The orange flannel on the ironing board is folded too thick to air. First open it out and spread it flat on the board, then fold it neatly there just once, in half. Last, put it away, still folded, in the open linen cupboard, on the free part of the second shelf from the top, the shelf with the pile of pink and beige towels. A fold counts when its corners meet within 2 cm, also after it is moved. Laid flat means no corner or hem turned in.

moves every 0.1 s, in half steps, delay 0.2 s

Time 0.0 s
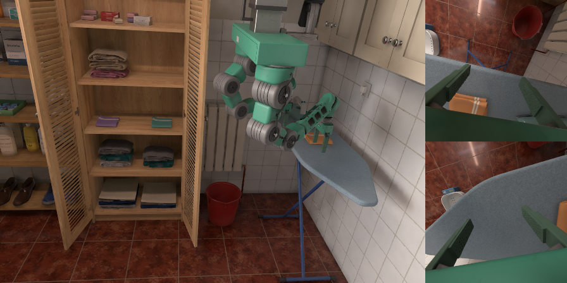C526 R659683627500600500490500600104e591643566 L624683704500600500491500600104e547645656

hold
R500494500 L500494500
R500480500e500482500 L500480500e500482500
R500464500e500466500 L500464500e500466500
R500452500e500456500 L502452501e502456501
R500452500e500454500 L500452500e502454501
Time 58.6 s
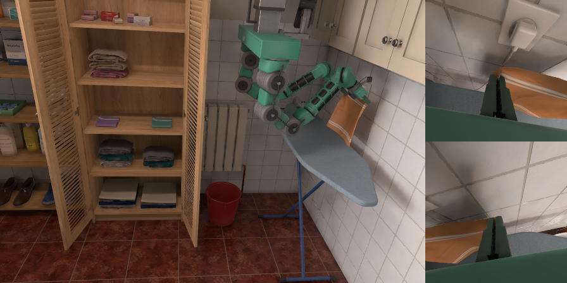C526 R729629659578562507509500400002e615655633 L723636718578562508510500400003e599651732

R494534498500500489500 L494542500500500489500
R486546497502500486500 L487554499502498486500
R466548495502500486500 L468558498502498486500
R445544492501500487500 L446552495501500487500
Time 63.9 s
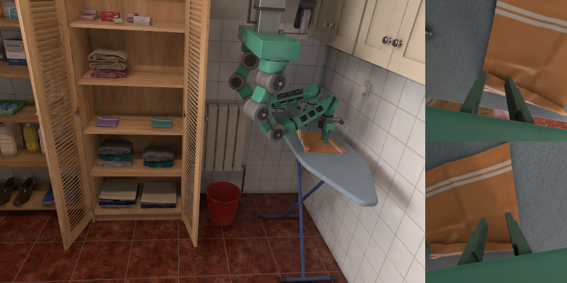C526 R686697666503600501510500400036e600660629 L671696710494600499510500400036e586658734

R507536505 L503532497
R501526503 L498524499500500500500
R499518502 L498514499
L501508498
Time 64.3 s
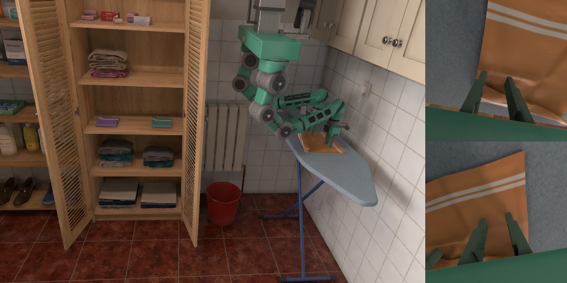C526 R688704668499600500509500400036e604660631 L673702709490599499510500400036e589658734

hold
L500500500
hold
hold
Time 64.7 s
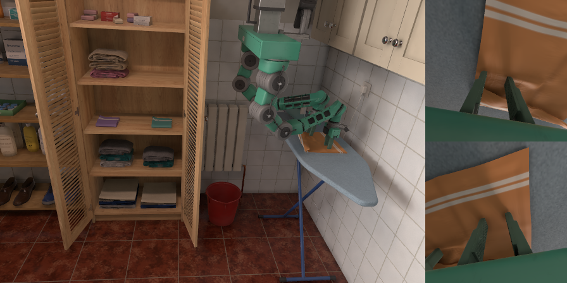C526 R688705668500600500510500400036e604660631 L673703709490600499510500400036e589659734

R500502500 L494500500
R500506500 L486500498
L473500498
L464500498500502500500
L456500497
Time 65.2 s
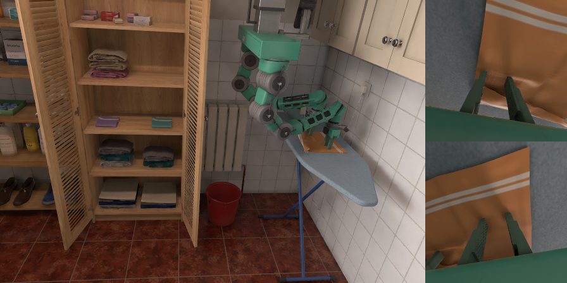C526 R689705668500600500510500400036e604661631 L669703709490600499510500400036e587659734

L450500495
Re500498500 L446500495501500498500e449512514
L441500495
L438502494499500497500
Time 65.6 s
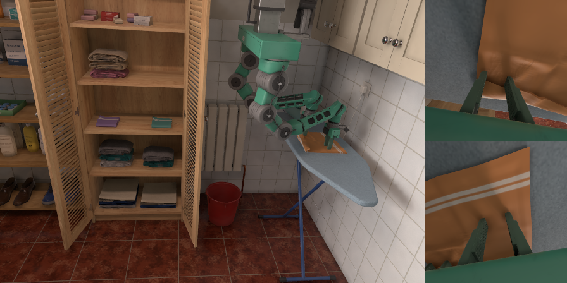C526 R689705668500600500510500400036e604660631 L658703708492600499509500400036e577661737

L440500495499500497500
L442498494502500496500
L444492494502500496500
L454478496500500496500
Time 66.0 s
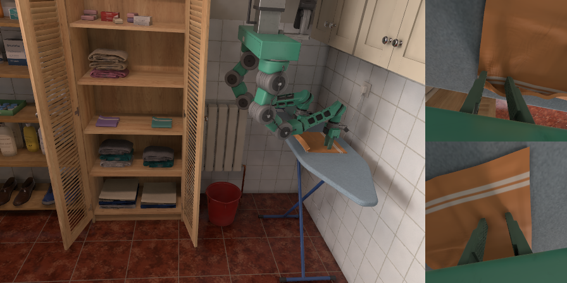C526 R689705668500600500510500400036e604660631 L645703706495600500509500400036e565661741

L467464497500500494500
L479464498500500494500
L488472497500500496500
L496484500
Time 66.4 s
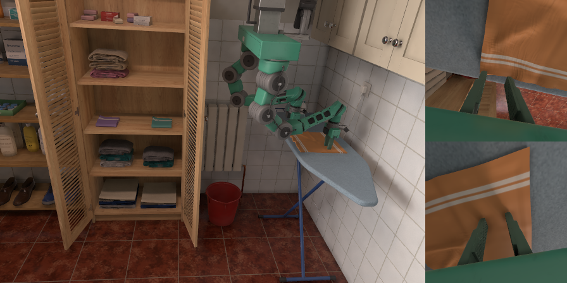C526 R689705668500600500510500400036e604660631 L639697706499600500509500400036e557659745

hold
hold
hold
R501496498 L514498503
R503490499 L530496506
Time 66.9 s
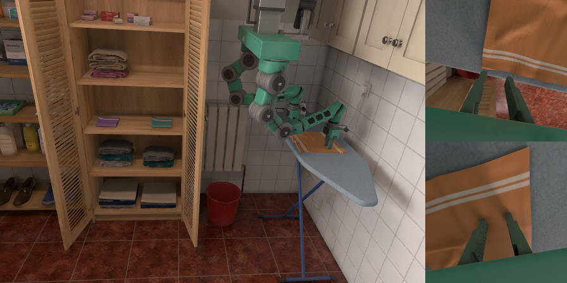C526 R689705668500600500510500400036e604660631 L638695706500600499509500400036e557658745

R510482496 L556494512
R519476490 L575496518
R528478484 L592496523
R535480478 L600498524
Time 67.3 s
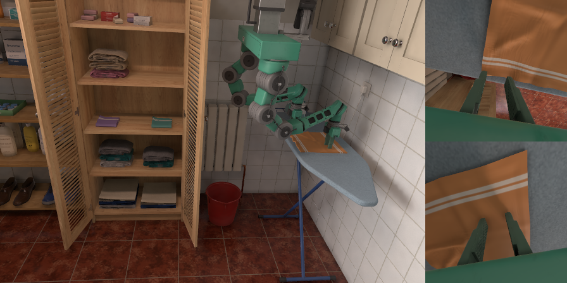C526 R690702667500600500510500400036e605659631 L649694708499600499509500400036e565659741

R538482475 L606500526
R540484475 L606502526
R540486475 L606504526
R540488475 L604504525
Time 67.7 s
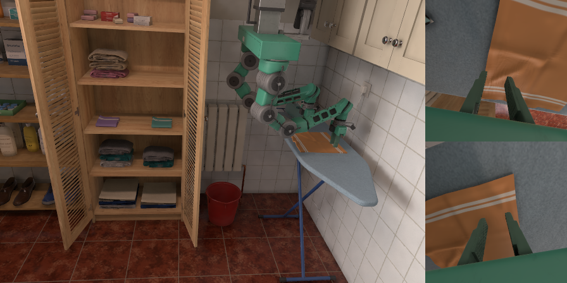C526 R697698662500600500509500400036e612656632 L668694713499600499509499400036e583658736

R540492477 L600506524
R537498478 L597510522
R532508481499498497500 L585516520
R524516484 L571520516502498496500
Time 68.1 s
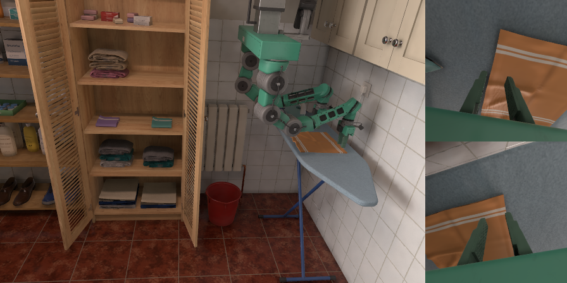C526 R707696657500600500509500400036e618654632 L692695719499600499509499400036e602655734

R515516491500500500500 L549520512
R509512495 L529514508501500498500
R505506498 L514508503
hold
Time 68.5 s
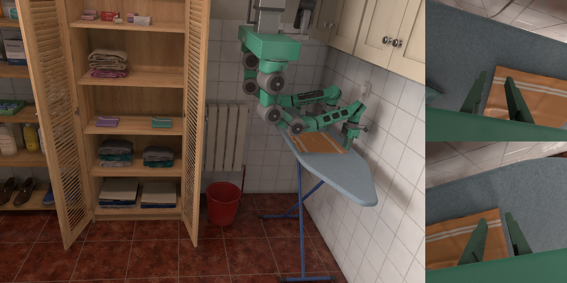C526 R711699655500600500510500401036e621654631 L703699722500600500510500400036e611653734

hold
hold
hold
hold
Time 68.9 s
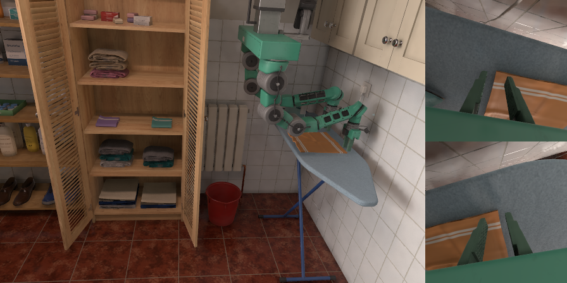C526 R711699654500600500510500401036e621654631 L704699722500600500510500400036e612653734

R499500502 L499502497
R498504504 L500504494
R499506508 L500506489
R501506509 L500506489
R501504509 L499506491
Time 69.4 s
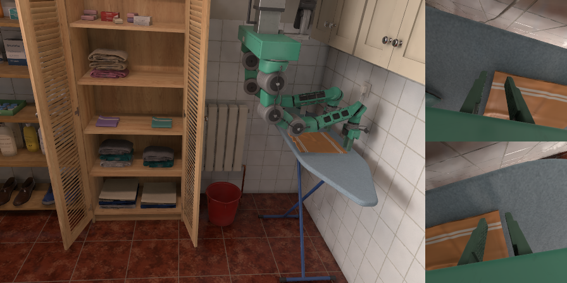C526 R711700656500600500510500401036e621654632 L704700720500600500510500400036e612653733

R499504508 L501506492
R499504508 L500506489
R501506509 L500506489
R501506509 L500504489
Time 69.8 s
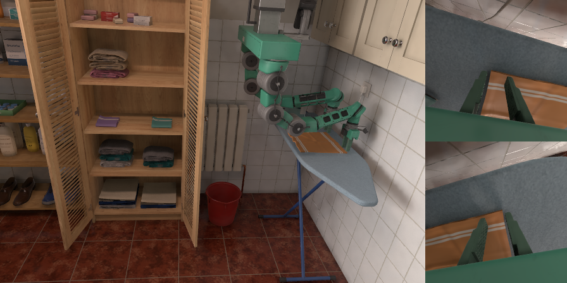C526 R711701657500600500510500401036e621654632 L704701719500600500510500400036e612654733

R501506509 L500504489
R499506508 L500504489
R499506508 L502506490
R500506506 L500506494
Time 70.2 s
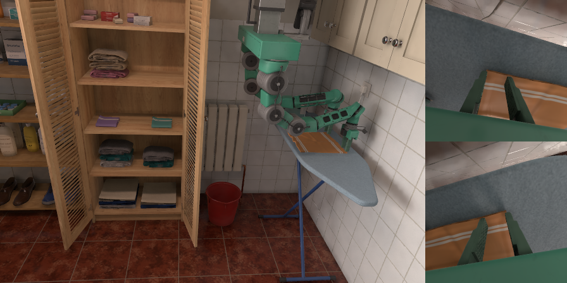C526 R711702659500600500510500401036e621654633 L704702716500600500510500400036e612654732

R500506504 L502506496
R499508502 L500508500
R500508500 L500508500
R501508498 L500508500
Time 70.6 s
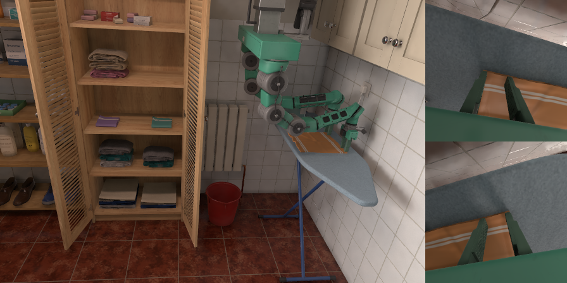C526 R711704660500600500510500401036e621654633 L704704716500600500510500400036e612654732

R501508498 L500508500
R500508500 L500508500
R498510499 L500510500
R500500500500500500490 L500500500500500500490
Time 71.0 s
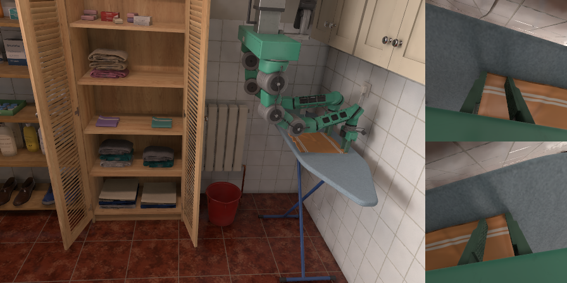C526 R711705660500600500510500401036e621655633 L704705716500600500510500400036e612654732

R500498500500500500490 L500498500500500500490
R500500500500500500490 L500502500500500500490
hold
hold
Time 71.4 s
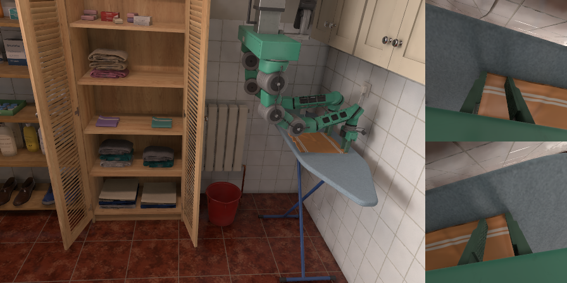C526 R711705660500600500510500401027e621655633 L704705716500600500509500400033e612654732

R500500500500500500497 L500500500500500500494
R500500500500500500490 L500500500500500500490
R499502502500500500490 L499502497500500500490
R498504504500500500490 L500504496500500500490
R498506504 L500506496
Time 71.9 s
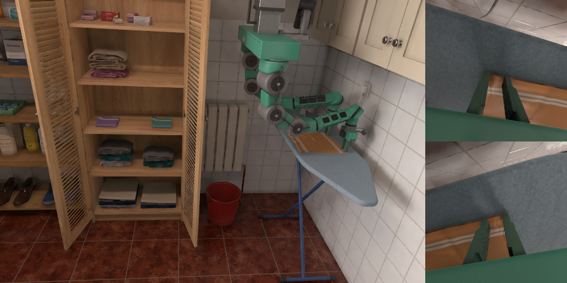C526 R711705660500600500510500400026e621655633 L704705715500600500510500400026e612654732

R500506504500500500490 L500506496500500500490
R501502503500500500492 L501504498500500500491
R499502502500500500492 L500502500500500500493
R500502500500500500492 L499500502500500500495
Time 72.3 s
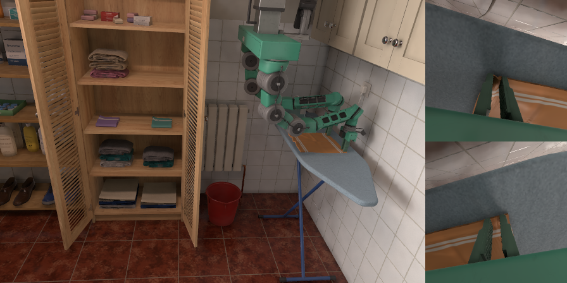C526 R711706661500600500510500401016e621655633 L704706714500600500510500400011e612654731

R500502500500500500494
R500500500
hold
hold
